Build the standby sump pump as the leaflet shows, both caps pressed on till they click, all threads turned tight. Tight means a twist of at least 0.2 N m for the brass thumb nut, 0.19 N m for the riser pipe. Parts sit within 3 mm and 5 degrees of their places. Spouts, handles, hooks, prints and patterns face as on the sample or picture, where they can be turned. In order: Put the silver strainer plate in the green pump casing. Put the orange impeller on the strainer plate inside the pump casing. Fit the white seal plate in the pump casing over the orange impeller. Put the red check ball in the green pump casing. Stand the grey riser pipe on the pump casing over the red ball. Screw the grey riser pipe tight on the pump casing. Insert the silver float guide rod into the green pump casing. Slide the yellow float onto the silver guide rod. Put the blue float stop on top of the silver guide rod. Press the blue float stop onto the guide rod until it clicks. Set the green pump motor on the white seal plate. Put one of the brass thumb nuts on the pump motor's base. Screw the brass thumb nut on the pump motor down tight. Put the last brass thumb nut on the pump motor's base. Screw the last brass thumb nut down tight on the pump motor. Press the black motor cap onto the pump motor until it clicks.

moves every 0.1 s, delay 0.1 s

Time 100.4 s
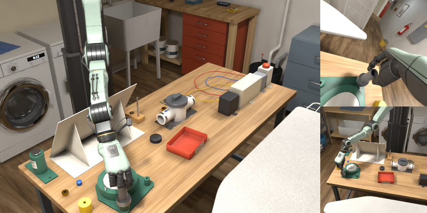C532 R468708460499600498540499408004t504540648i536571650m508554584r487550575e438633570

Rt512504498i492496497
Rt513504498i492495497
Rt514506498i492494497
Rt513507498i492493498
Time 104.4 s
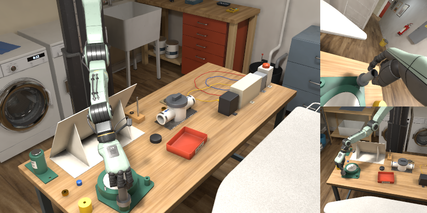C532 R468708460499600498540499408006t505539649i534572650m508554584r487550575e438633570

Rt513504498i491495497
Rt514506498i492494497
Rt513507498i493492498
Rt511509498i495491498
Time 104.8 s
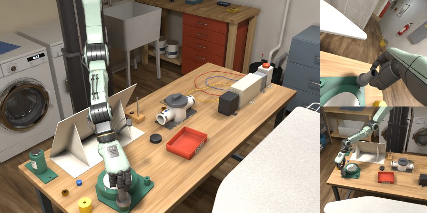C532 R468709460499600498540499408014t516533649i524578650m508554584r487550575e438633570

Rt506500500i496500500
Rt504497499i498503499
Rt502496499i499504499
Rt497498499i503503499
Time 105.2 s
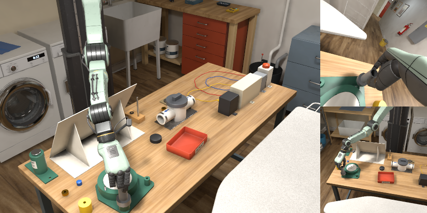C532 R468708460499600498540499408019t522529648i520581650m508554584r487550575e438633570

Rt488501500i511499500
Rt482506500i517494500
Rt482510500i517491500
Rt490510500i509491500
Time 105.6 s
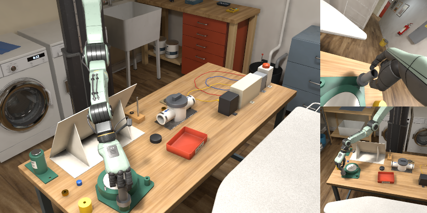C532 R468708460499600498540499408013t504534648i537577650m508554584r487550575e438633570

Rt500510500i501491499
Rt507510499i495490498
R500500500t508509499i494491498
Rt508505500i495494499
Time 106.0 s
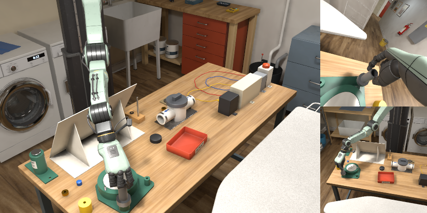C532 R468708460499600498540499408001t503541648i538570650m508554584r487550575e438633570

Rt509504500i495495498
Rt510503500i493495498
Rt511503499i492496497
Rt513504498i491496497
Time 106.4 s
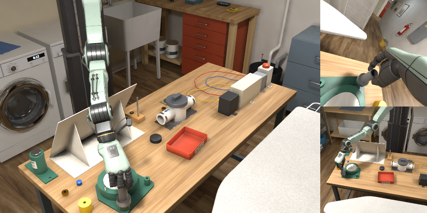C532 R468708460499600498540499408008t507537648i532574650m508554584r487550575e438633570

Rt514505498i491495497
Rt514507498i492493498
Rt512508498i494492498
Rt509510498
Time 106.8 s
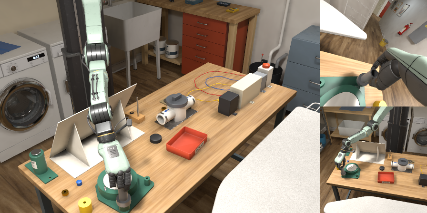C532 R468709460499600498540499408014t517533649i522578650m508554584r487550575e437633570

Rt504499500i498501500
Rt503496500i500504500
Rt500496499i501504499
Rt493499499i508501499
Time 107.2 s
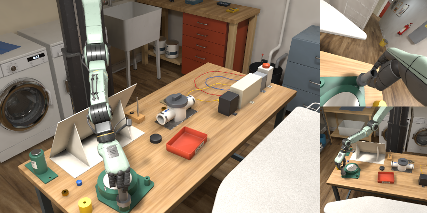C532 R468708460499600498540499408020t521529648i521581650m508554584r487550575e438633570

R500501500t484504500i515496500
Rt481509500i518492500
Rt486510500i512491500
R500499500t496510499i504491499
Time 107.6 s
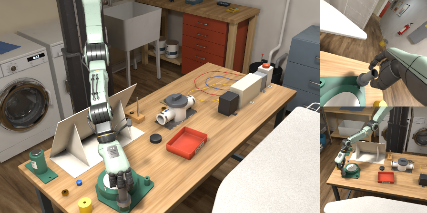C532 R468709460499600498540499408009t502536648i539575650m508554584r487550575e438633570

Rt504510500i496490499
Rt508510499i494490498
Rt508506500i495493498
Rt509505500i495494498
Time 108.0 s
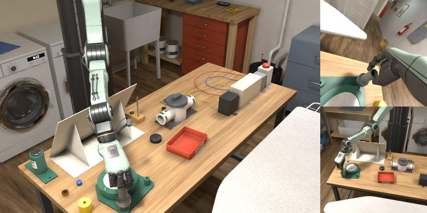C532 R468709460499600498540499408002t503541648i538570650m508554584r487550575e438633570

Rt510504500i494495498
Rt511503499i492496498
Rt513504498i492496497
Rt514505498i491495497
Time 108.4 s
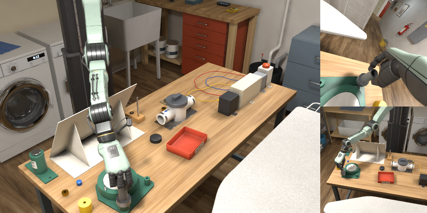C532 R468709460499600498540499408009t507536648i532574651m508554584r487550575e438633570

Rt514506498i492494497
Rt513508498i493492498
Rt511509498
Rt506500500i497500500
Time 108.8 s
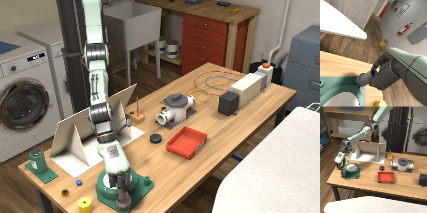C532 R468709460499600498540499408014t519533649i521578651m508554584r487550575e437633570

Rt504497499i499503499
Rt502496499i499504499
Rt496498499i504502499
Rt487501500i512498500
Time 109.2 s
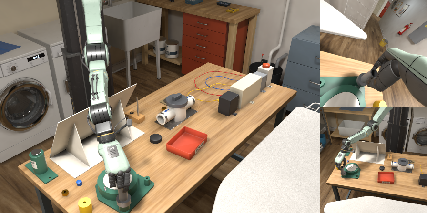C532 R468709460499600498540499408020t521529648i521582650m508554584r487550575e438633570

Rt481507500i518493500
Rt483510500i516491500
Rt491510500i507491500
R500500500t501510500i499491499
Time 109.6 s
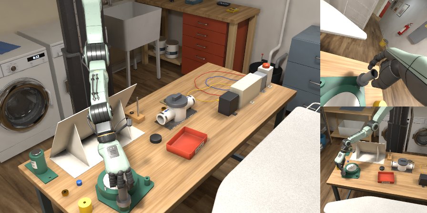C532 R468709460499600498540499408005t500539648i540572650m508554584r487550575e438633570

Rt507510500i494490498
Rt509506500
Ri495494498
Rt509504499i494495498
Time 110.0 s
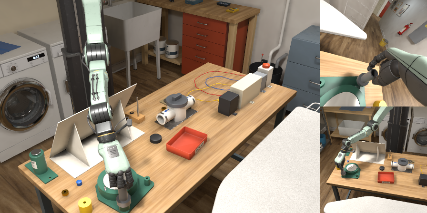C532 R468709460499600498540499408002t503541648i537570650m508554584r487550575e438633570

Rt510504499i493495498
Rt512503499i492496498
Rt514504498i492495497
Rt514506498i491494497
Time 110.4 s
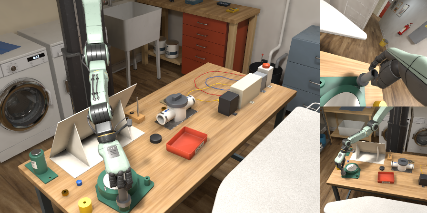C532 R468709460499600498540499408011t510534648i529576650m508554584r487550575e438633570

Rt514508498i492493497
Rt512509498
Rt507500500i497500500
Rt504498500i498502500
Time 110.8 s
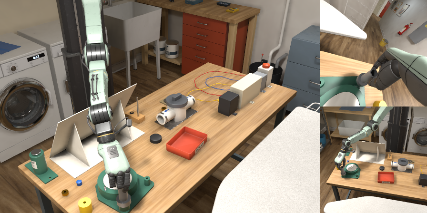C532 R468709460499600498540499408016t520532649i521579650m508554584r487550575e437633570

Rt503496500i499504500
Rt499497499i502503499
Rt490500499i509500499
Rt482505500i516495500
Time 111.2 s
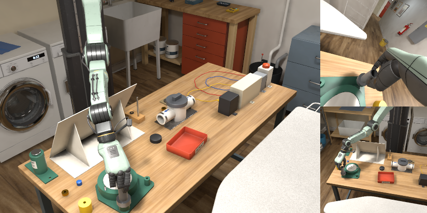C532 R468709460499600498540499408020t519529648i523582650m508554584r487550575e438633570

Rt481509500i517491500
Rt488510500i511491500
Rt498510499i502491499
Rt506510499i496490498
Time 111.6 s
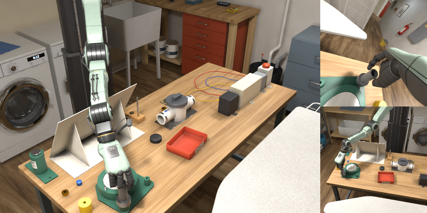C532 R468709460499600498540499408005t501539648i540572650m508554584r487550575e438633570

Rt508509499i494490498
R500500500t508505500i495493498
Rt508505500i494494498
Rt510504500i494495498
Rt512503499i493496498
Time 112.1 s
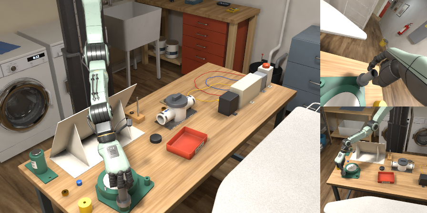C532 R468709460499600498540499408003t503540648i536571650m508554584r487550575e438633570

Rt514504498i492496497
Rt515505498i491495497
Rt514507498i491494497
Rt513508498i493492498
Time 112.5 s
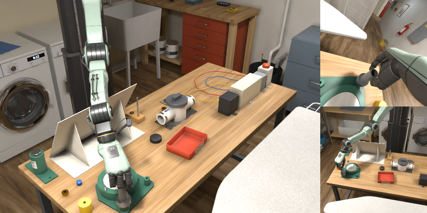C532 R468709460499600498540499408013t512534648i527577650m508554584r487550575e438633570

hold
Rt505499500i498501500
Rt503496500i499503500
Rt500496500i499504500
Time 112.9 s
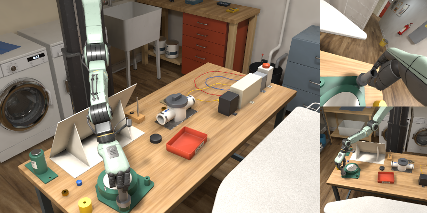C532 R468709460499600498540499408017t521531648i521580650m508554584r487550575e437633570

Rt494498500i506502500
Rt485503500i514498500
Rt481508499i518492499
Rt485510499i514490499
